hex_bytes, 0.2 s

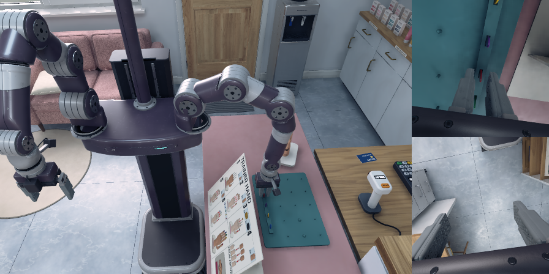R -471 696 472, 0 100 0, 100 0 4, 94. L 231 1065 715, -1 100 1, -100 -1 -4, 21. Base. Camera 1105, -2 70 71, 100 3 0

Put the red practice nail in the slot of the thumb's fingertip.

8008008008008008000007FE80480481080B800FFF800800800
